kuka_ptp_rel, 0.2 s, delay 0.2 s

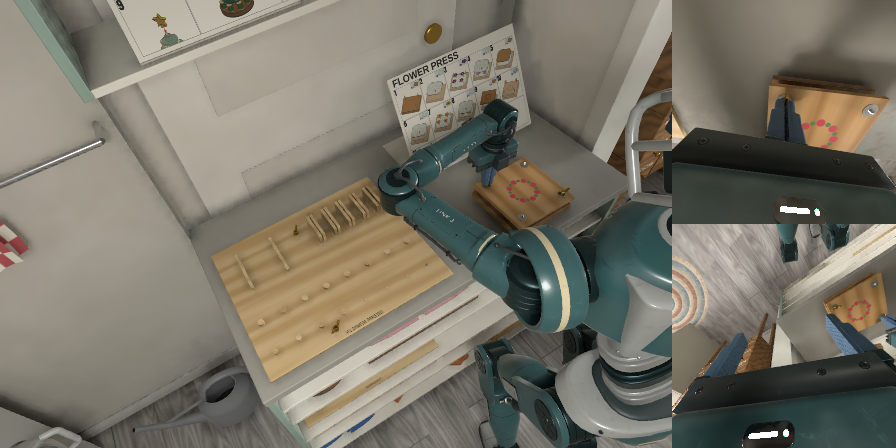R joints 156 51 -111 117 -41 102 -117, 286 -205 322, 0 0 -100, 0 100 0, 110. L joints 89 36 -85 102 -90 94 80, 451 128 77, -1 0 -100, 25 -97 0, 2. Torso joints 343. Base. Camera -301 538 980, 62 0 -79, -15 -98 -12

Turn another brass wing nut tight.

L: PTP_REL {A1 -0.18, A2 -0.02, A3 0.21, A4 0.04, A5 -0.23, A6 0.27, A7 -25.24}
L: GRIP(0.0)
